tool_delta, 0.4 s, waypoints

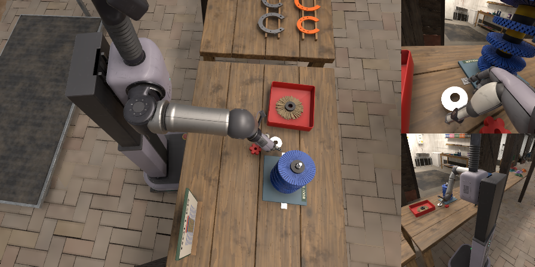R 236 1098 393, 49 82 30, 53 0 -85, 52, tips 13 -5 105, 12 83 106, 5 36 62, -9 34 55. Base. Camera 1141, -7 92 37, 100 8 0

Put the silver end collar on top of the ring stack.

R494500533500500500499t500500500i500500500m500500499r500500500 B500500500
